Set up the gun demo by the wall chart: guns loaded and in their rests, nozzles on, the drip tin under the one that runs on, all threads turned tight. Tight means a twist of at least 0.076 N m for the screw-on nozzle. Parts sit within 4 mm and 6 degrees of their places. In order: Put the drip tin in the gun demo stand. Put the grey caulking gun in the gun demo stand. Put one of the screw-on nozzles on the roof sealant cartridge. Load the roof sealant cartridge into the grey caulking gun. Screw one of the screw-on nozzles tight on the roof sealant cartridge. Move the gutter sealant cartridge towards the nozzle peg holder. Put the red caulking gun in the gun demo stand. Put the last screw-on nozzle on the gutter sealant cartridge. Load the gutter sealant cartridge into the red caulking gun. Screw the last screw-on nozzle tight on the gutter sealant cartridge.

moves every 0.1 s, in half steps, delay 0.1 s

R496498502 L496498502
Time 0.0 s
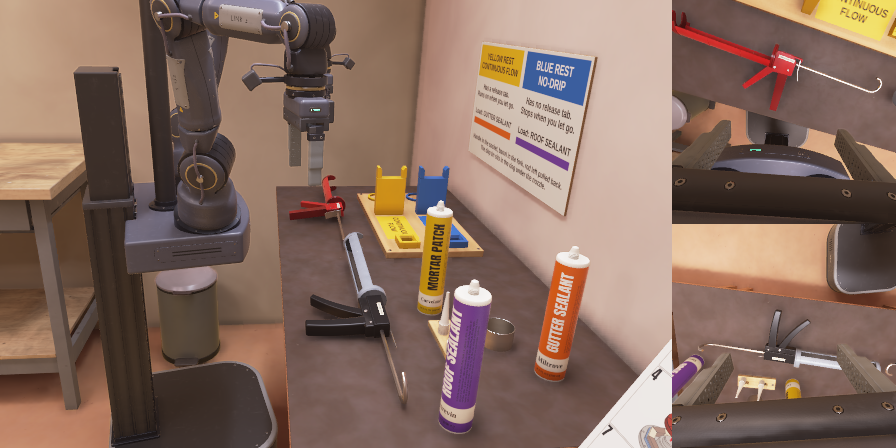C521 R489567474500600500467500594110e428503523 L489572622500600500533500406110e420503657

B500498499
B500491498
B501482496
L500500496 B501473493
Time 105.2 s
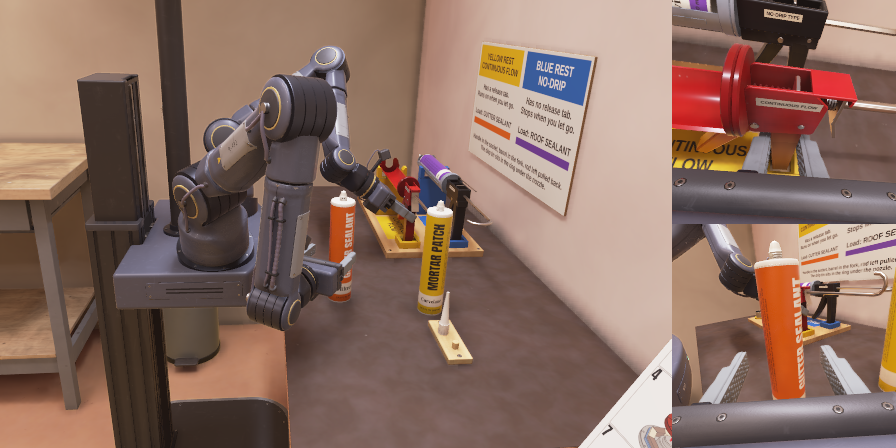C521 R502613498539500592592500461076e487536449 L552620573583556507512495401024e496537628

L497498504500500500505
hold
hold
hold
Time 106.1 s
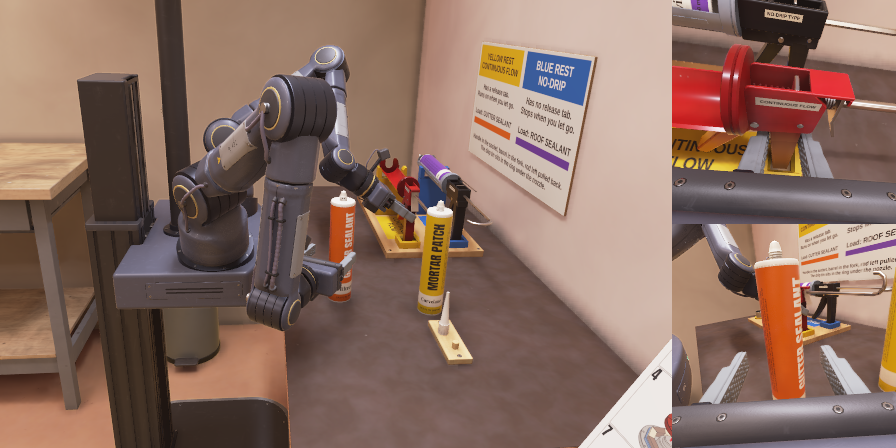C521 R502613498539500592592500461076e487536448 L551620573583556507512495401029e495536628

L464476500
L457470499
R497496499500500500460 L455470496497502499540
R500490491497498499460 L466478490493510499540
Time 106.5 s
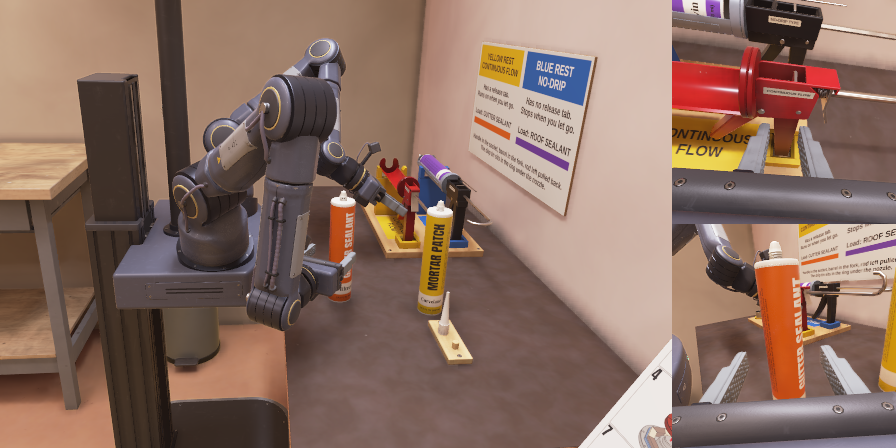C521 R502613498539499592592500461076e487535449 L543614573583556506512494401029e490530628

R501484484495496498460 L480486488488520499540e480494535
R500480482489488496500 L487490482483526497540
R497482481484482495500 L484492477479528497540
R498482479480476492500 L481492471478530496531
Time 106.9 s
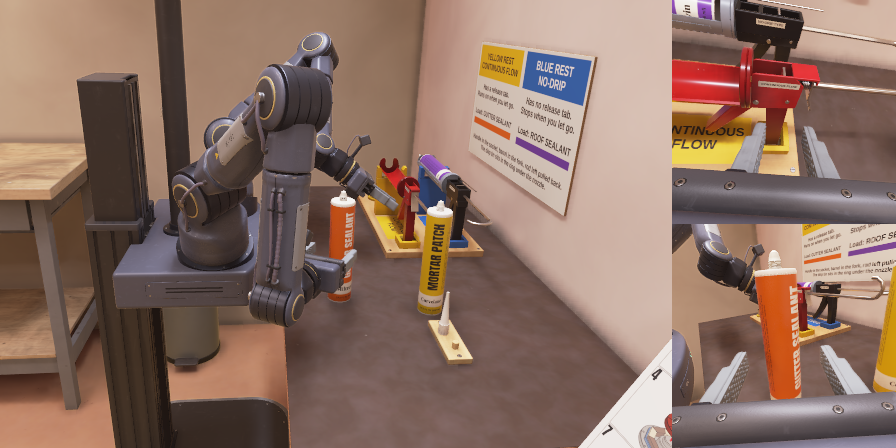C521 R503610495536503593593498464076e485531450 L539612570583555493500487401045e487529634

R500484478478474491467 L479492472479530495500
R504484478475474490500 L478492469480530492500
R506486477474474488500 L476492470479530490500
R507488479476474488500 L473490469480530488500
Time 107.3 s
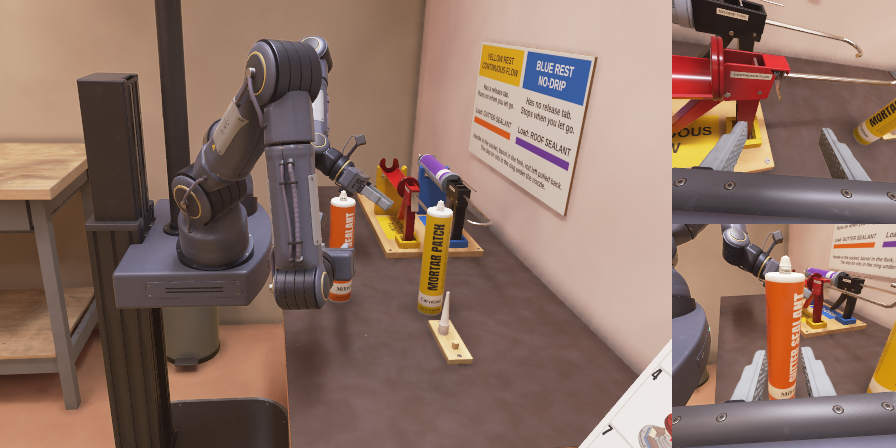C521 R503607490519517597598487483036e481523456 L536611563581549467478473406076e484532643

R511490481476474488500 L470492468480530488500
R513492482476474488500 L468490467482528487500e506570551
R517492480475474486500 L465490466483528484500e506578548
R518494482475476486500 L465490466484528481500
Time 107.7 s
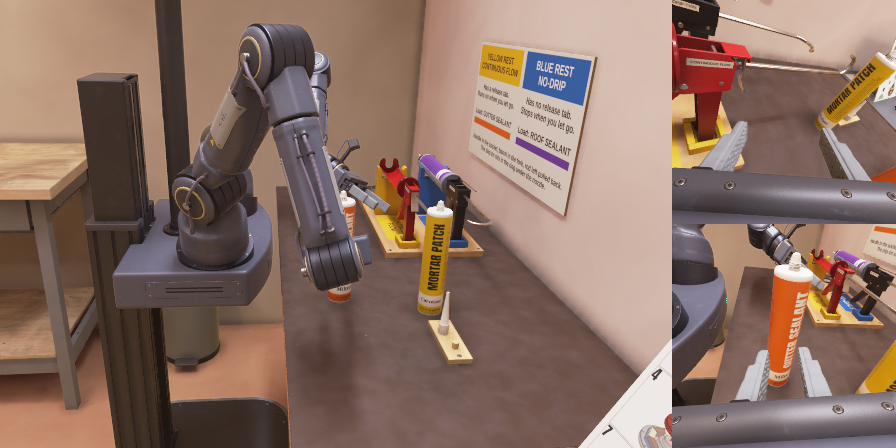C521 R506605486502533594597477505030e478518461 L530609556575536444456463418076e484544654

R521494483473476487500 L461492463486530480500
R525494483472476485500 L460492464487528479500
R528496484474476484500 L458494465489528479500
R529498483474478484500 L455494464492526475500
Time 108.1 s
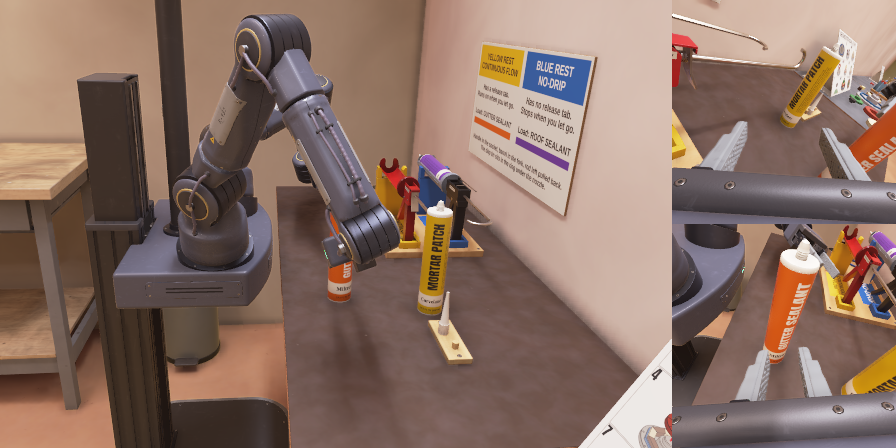C521 R511604482491551586592471528030e476515464 L522607549565520427436463433076e486560661

R530498485475478486500 L452496464495526476500
R531498486475478486500 L452498462496526475500
R536500486472478485500 L453500461498526474500
R538502486471480483500 L453502461501526475500
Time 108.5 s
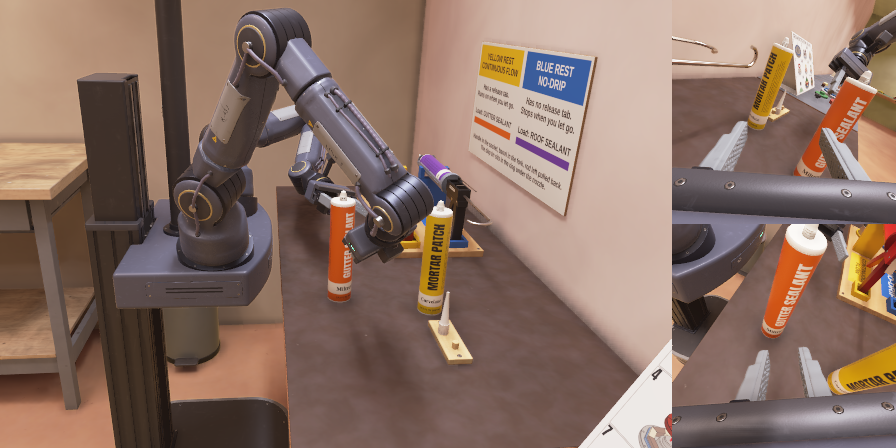C521 R518604478484567572582468548030e476514467 L513607541552506415419474448076e488575663

R540504486471480483500 L455504460503526476500
R541504488472480485500 L460506462506522477500e520524481
R546504488471480483500 L466508463505520479500e522520478
R546506488471480483500 L475508468505516484500e523510475
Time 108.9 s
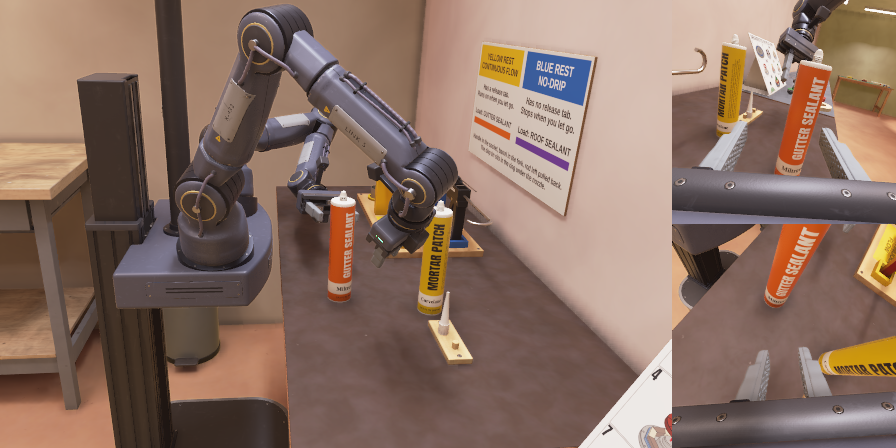C521 R526605475483582554570471566030e477513471 L504608533537500407407490463076e491582660

R546506490471482483500 L484508472505512488500e519506475
R549506491470482484500 L491508478504506494500e517508476
R552508492470482484500 L496506484501502497500e514506479
R555510493470482484500 L498504492
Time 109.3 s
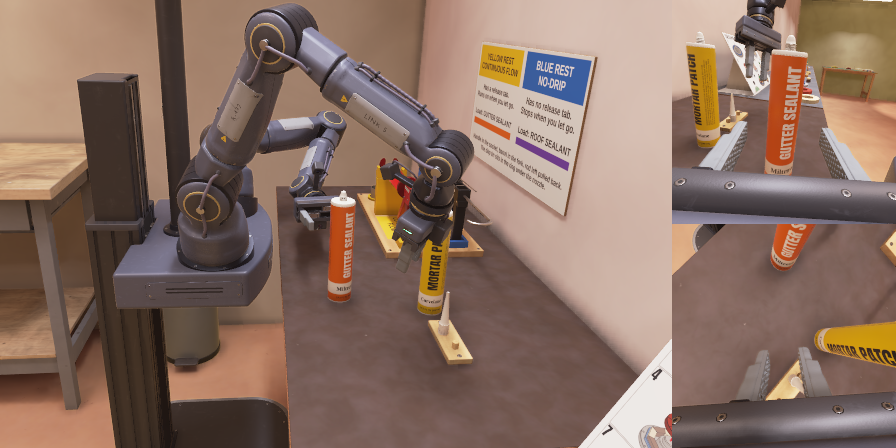C521 R537606473487593534556479580030e479512474 L501610526529500404404500471076e496584655

R553512494470484484500
R547512496472486485500
R541512497476488488500
R532512497481490489500
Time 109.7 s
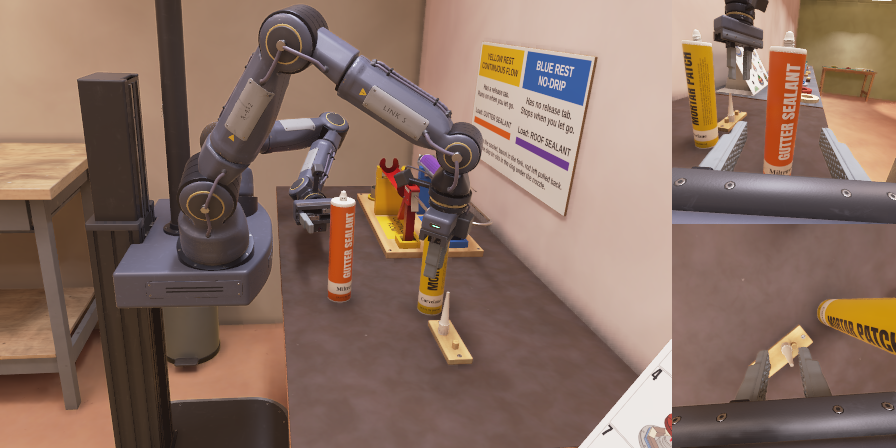C521 R548609472495599512544492589030e484513479 L501611525528500404404500472076e497584654

R524510499485494492500
R515510499491498496500
R509510500
R502508499
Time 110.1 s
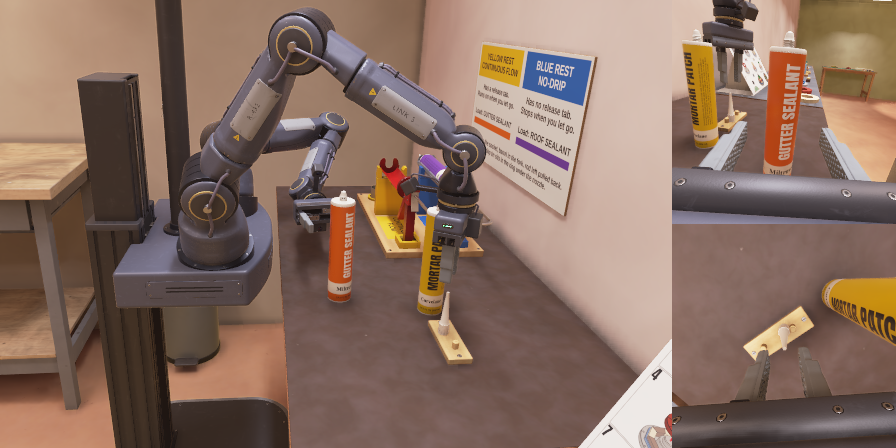C521 R554612471500600501539499592030e487514482 L501611525529500404404500471076e497584654

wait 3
R498498501
hold
hold
L499498498
hold
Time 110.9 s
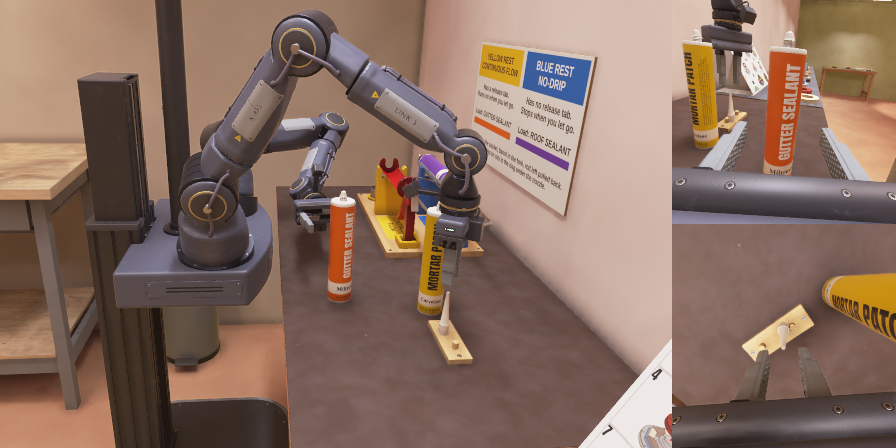C521 R555613471500600500540499592030e488514482 L501611525529500404404500471076e497584654

hold
hold
R498510501 L501500488
R498524501500498500500 L506500472
